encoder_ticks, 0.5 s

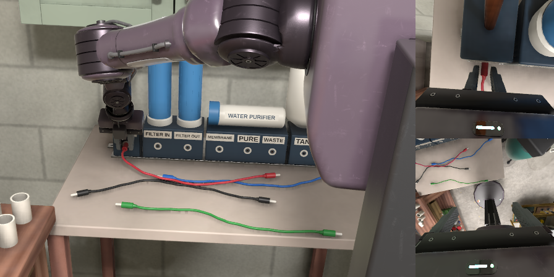R joints 163 -3 -116 82 -80 76 163, 374 44 588, 0 0 -100, 0 -100 0, 110. L joints 49 62 -68 53 -43 -3 81, 570 566 54, 41 5 -91, 12 -99 0, 22. Torso joints 845. Base. Camera -613 203 686, 89 10 -44, 14 -99 4
3902,2016,725,2983,1136,2909,3902,110,2606,2749,1277,2649,1564,2017,2973,22,845,0,0,2048

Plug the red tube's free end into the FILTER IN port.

3902,2015,725,2983,1136,2909,3902,110,2600,2793,1283,2710,1552,2028,2960,28,845,0,0,2048
